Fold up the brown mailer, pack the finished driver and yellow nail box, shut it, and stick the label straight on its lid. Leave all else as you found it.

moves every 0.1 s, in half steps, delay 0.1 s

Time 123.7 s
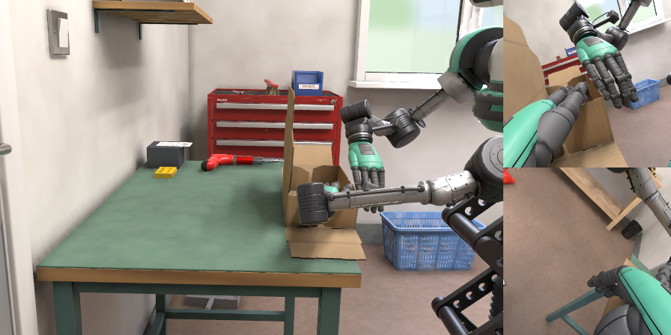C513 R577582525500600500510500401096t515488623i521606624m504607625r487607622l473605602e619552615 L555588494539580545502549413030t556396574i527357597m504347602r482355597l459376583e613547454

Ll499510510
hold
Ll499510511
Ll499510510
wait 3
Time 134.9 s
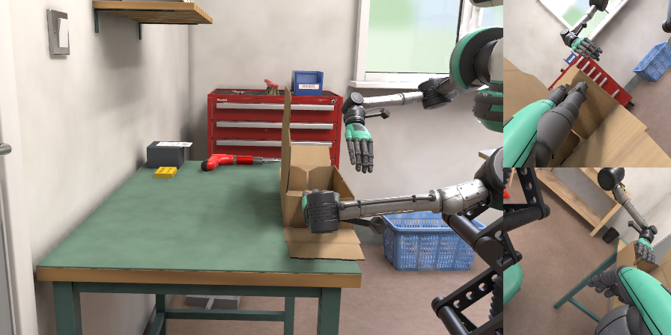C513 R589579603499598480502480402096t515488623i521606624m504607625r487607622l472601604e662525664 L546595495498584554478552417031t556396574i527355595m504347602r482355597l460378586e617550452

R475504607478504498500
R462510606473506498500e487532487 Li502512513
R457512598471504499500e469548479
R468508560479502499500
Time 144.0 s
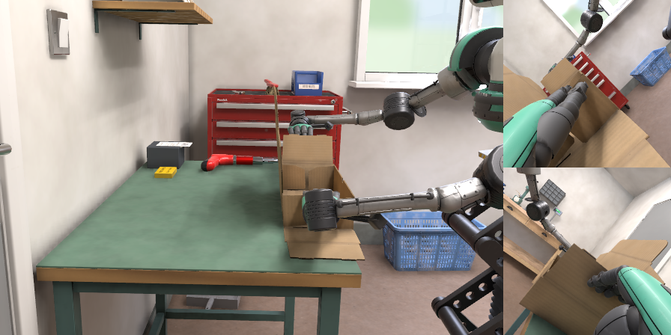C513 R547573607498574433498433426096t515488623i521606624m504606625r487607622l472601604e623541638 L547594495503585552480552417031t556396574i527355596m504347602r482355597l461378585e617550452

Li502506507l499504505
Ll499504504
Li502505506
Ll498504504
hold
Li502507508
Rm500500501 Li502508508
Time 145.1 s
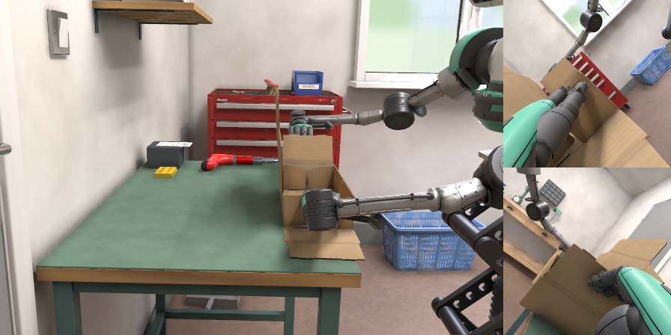C513 R547573607498574433498433426096t515488623i521606624m504606626r487607622l472601604e623541638 L547594495503585552479552417029t556396574i526359599m504347602r482355597l460377584e617550452

Li502506506
hold
Ll498505505
Li503504505
Li503504504l498505505
Li503504504
Li503502503
R497500493t500508501i500494501m500496500r500497500l500496502
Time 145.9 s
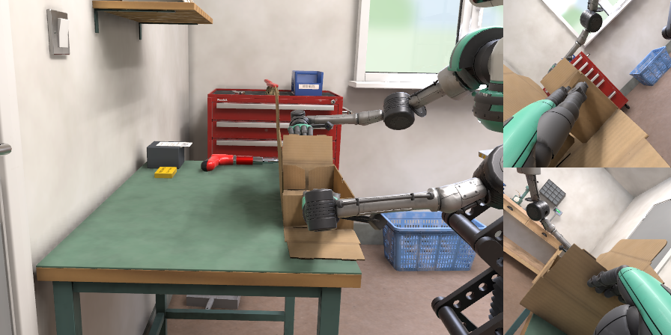C513 R547573607498574433498433426096t515488623i521606624m504606625r487607622l472601604e623541638 L547594495503585552479552417029t556396574i527359599m504347602r482355597l461377585e617550452

R497494477t500513501i500488501m500490500r500491500l500491504 Li502502503
R499488462503500499500t500515501i500486501m500487501r500489500l500488505 Ll497505505
R500484453t500513500i500488500m500487500r500489500l500488502
R500482453503500499500t500513500i500489500m500488500r500489500l499489500
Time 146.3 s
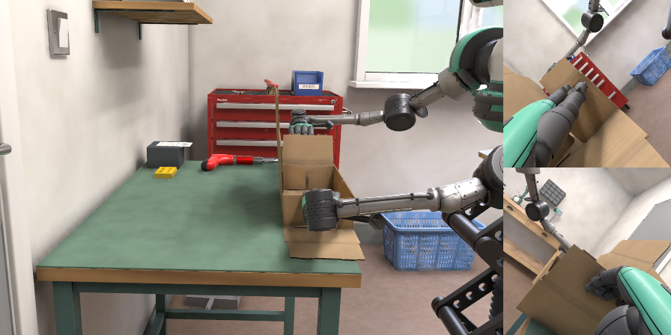C513 R548571602498575434498434425076t515502624i521592626m504594625r487597622l473589609e626543638 L547594495503585552480552417031t556396574i527355595m504347602r482355597l460377585e617550452

R497486454503500499500t500513500i500489500m500488500r500489500
R497490454503500499500t500506500i500490500m500489500r500489500
R497492451504500500500t500504500i500495500m500495500r500490500 Ll498505505
R495494450504500500500t500499500i500499500m501500500r500495500
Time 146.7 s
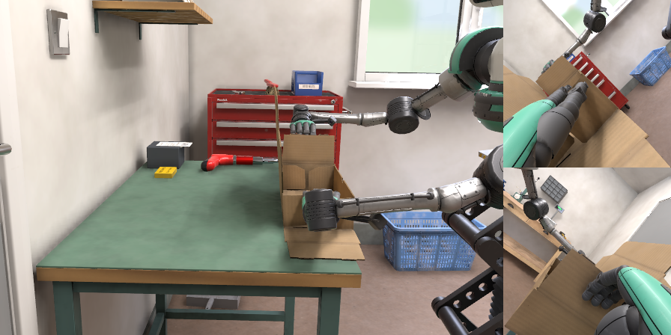C513 R548568592499577436498436423049t515515624i521579626m504579625r487583622l472579609e627545638 L547594495503585552479552417031t556396574i527355595m504347602r482355597l460377585e617550452

R495500450504500500500t500507499i500497499m500499499r500496500
R495506450507500500500t501515498i500493499m500496499e499502495 Li502505506l499505505
R495516450510500499500t501519497i500492499m500495500 Li502506506
R496520456510500499500t500495501i500506502m500501502 Li502507507l499505505
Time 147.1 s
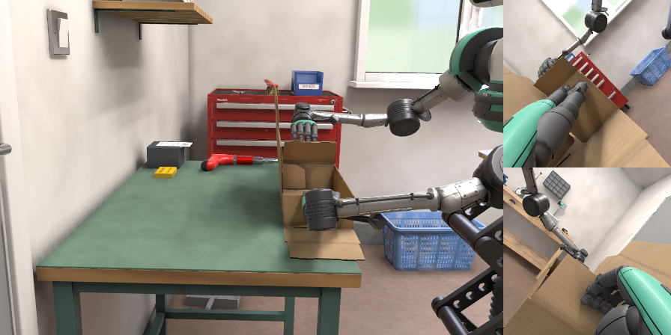C513 R547568583498580440498440420032t516525623i521570624m504575624r487578622l472580609e627546636 L547594495503585552479552417031t556396574i527355595m504347602r482355597l460378585e617550452

R496518472i500510502m500504502 Li502506506l499505505
Rt499487502i500513502 Li502505505l498505506
R499514495t499487502i500508501m500501500 Li502505505
Rt499486502i500505500m500501500 Ll499504505
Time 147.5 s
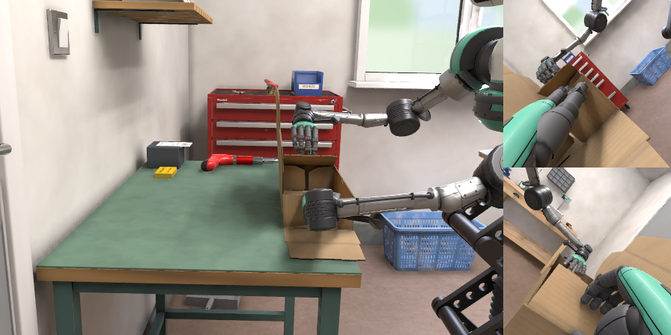C513 R547570579498582442498442418041t515522624i521579626m504577626r487577622l472580609e626547635 L547594495503585552480552417029t556396574i526359598m504347602r482355597l460377585e617550452

Rt500495500i500499499 Li502505505
Rt500501499i500496499 Li502504505l499506507
Rt500504500 Ll498507507
Rt500503500 Li502503504l498508508
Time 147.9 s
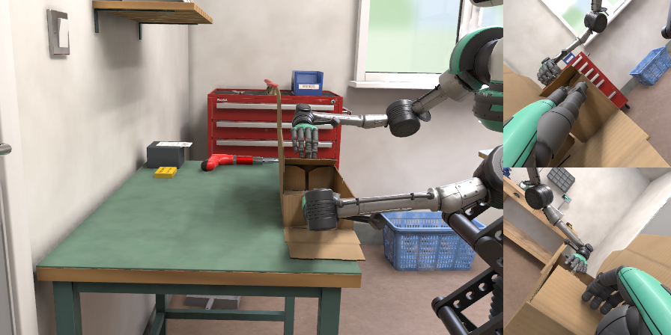C513 R547571578498581442498442419048t515514624i521578625m504577625r487577622l472580609e626547635 L547594495503585552479552417029t556396574i526358599m504347602r482355597l461376584e617550452

Ri500499500 Li503502503l497508507
Ll497504504
Li503503504
Li503504504
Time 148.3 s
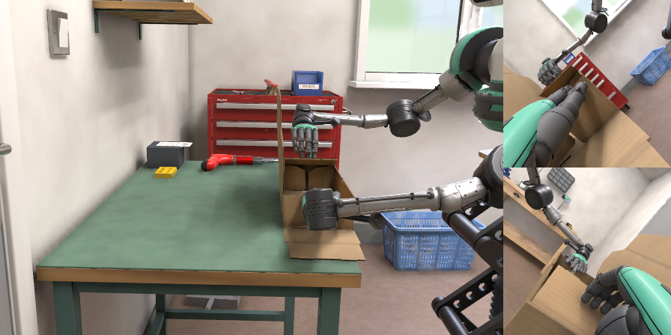C513 R547571578498581442498442419045t515517625i521577625m504577625r487577622l472580609e626547635 L547594495503585552479552417031t556396574i527354594m504347602r482355597l460378586e617549452

Ll498504504
L501518498i503505506l498503503
Rm500499500 L502504497i503506507
R497504498503500499500 L502486489492498498500i502507508l499503503
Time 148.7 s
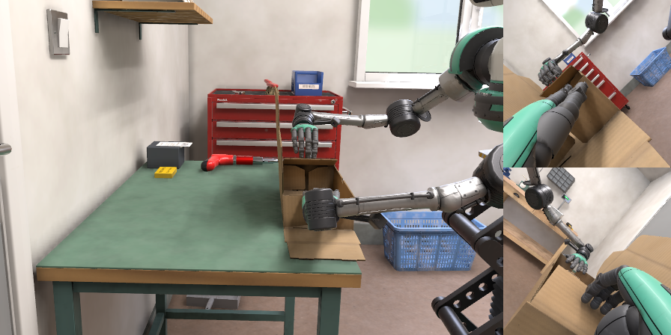C513 R547571578498581442498442419046t515517625i521577625m504578625r487577622l472580609e627547635 L547594495503585552480552417031t556396574i527354595m504347602r482355597l460378586e617550452

R499504497504500500500 L503472476482494499500
R499504497504500500500 L507464462475490499500i501503502l500502502
R501506498507500500500 L508460451468486499500i500500499l501498498
R501510498507500500500 L509462447466484498500i499496495l501497496
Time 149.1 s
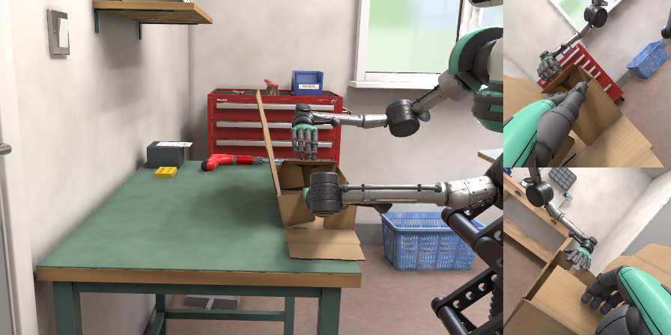C513 R547571578499583444498444417046t515517625i521577625m504578625r487577622l472580609e626547635 L548588489502591541485541410026t556396574i529364605m504347602r482355597l459381589e622548443

R501510498507500500500m500498500 L507462446464484497500i498494494
R502512497507500500500 L509464447464486497500i498494493
R502512497507500500500m500496500 L509464447463486499500
R504514498508500498500 L510464445463484499500i500497496
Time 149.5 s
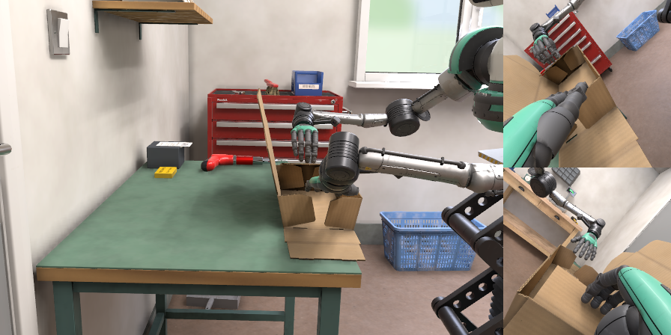C513 R547572578498585448498448415046t515517625i521577625m504579625r487577622l472580609e627546636 L550581477500599516496516401028t556396574i526360601m504347602r482355597l460378585e627542434

R504514498508498498500 L508464444463484499500
R504514498510498499500m501495500 L508472449466486498500
R502516497519500500500 L504496463475490499500
R501520494529500499500 L503526476485494498500
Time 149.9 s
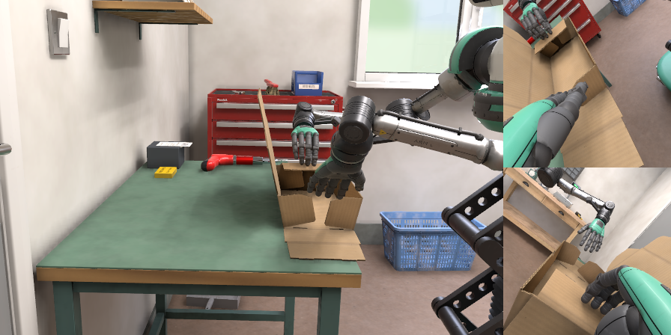C513 R548574577499588452498452412046t515517625i521577625m503578625r487577622l472580609e626546636 L551574465500600491506491401028t556396574i526360601m504347602r482355597l460378585e629536428

R501526491536500498500m501495500 L502552489
R502532489539498498500 L499568497
R502538489542500497500 L498572499500500500500
R502544492543500495500 L498566496
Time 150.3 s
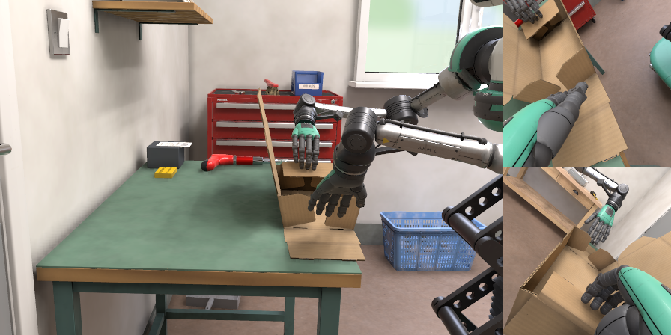C513 R547575576498596473498473404044t515517625i521577625m504575622r487577622l472580609e623542637 L552585462501599486508486401028t556396574i526360601m504347602r482355597l460378585e630539430

R502550497538500495500 L496552495
R502556501532500494500m500500505 L497538493
R502566504527500493500m500503506 L494526494
R502574508523500493500t500506499i500498500m500507507r500495500l500495500 L495520497
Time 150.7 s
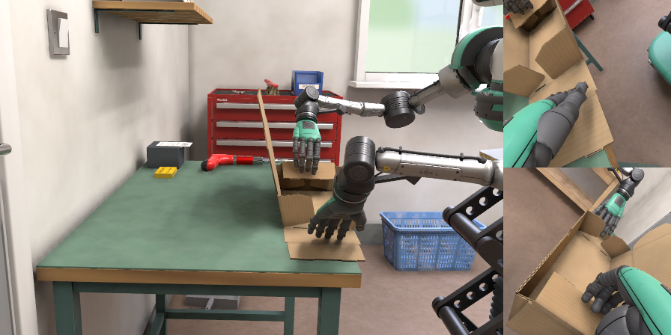C513 R548577575498600492498492400045t515514625i521578625m504570621r487577622l472580609e621541635 L553594461501599487508487401030t556396574i526360601m504345600r482355597l460378585e631541431

R498546508t501510499i500497500 Lm500503503
Rm499497501 Li499498497
Rr500498499 Li500498497m500505505
Li500497496
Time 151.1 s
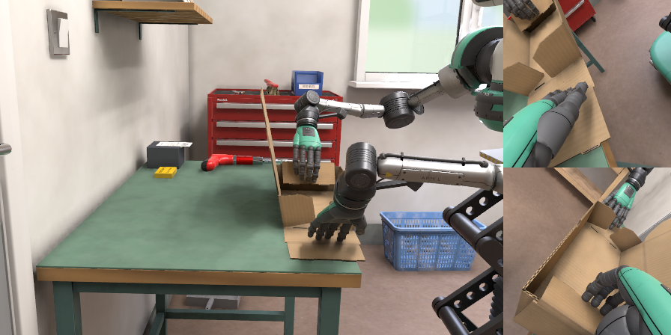C513 R548581575498600496498496400051t515513625i521579625m504580624r487576622l472575609e620541635 L552595461500599489508489401031t556396574i527358599m504343598r482355597l460378585e631542431

R499534509 Lm500504505
R500520507r501499500 Li500497495m500506507
R499504506e495488504 L496506502i500498495
R498496503 L499488506m499507508
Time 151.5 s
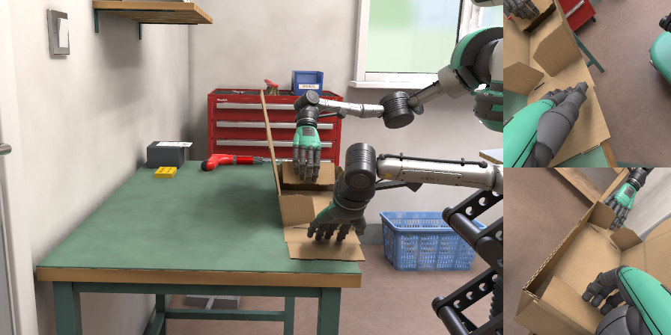C513 R548580575499600497498497400051t515514625i521580625m504581624r488576622l472575609e620540635 L552595461501599489508489401032t556396574i527356597m506344598r482355597l460378585e631542431

R498490503 L501466510i500498495m498507508
R499488502 L502440508i500500501
R500488500 L501418505i500502504m500500501
L501402503i500502504m500497497e489466484
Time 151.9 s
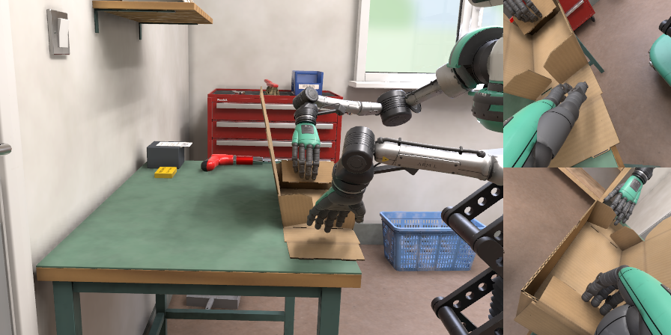C513 R547578575500600499498499400051t515514625i521579626m504581625r488576622l472575609e619539636 L552584462501599487508487401029t556396574i527356595m504350605r482355597l460378585e631538429

R500498500 L500406507504500498500
Rr500499500 L498446527517500491500m500498498
L494488548530502485500
L494512557535502481500
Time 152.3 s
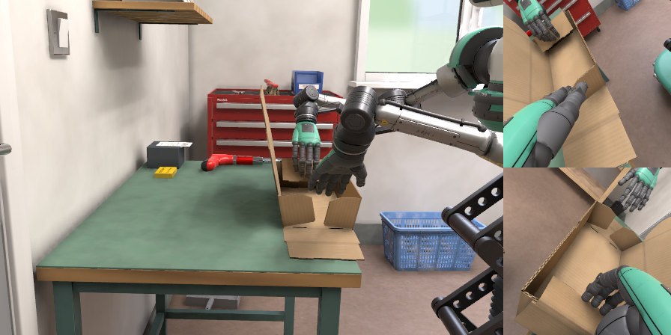C513 R548578575500600499498499400050t515514625i521579626m504581625r488575622l472575609e619539636 L552572468506600497507497400030t556396574i527357597m504346602r482355597l460378585e627536430

L493514559536502482500
Rr500499500 L493516559536502482500
Rm501495499 L494516557536502482500
L494516557536502482500
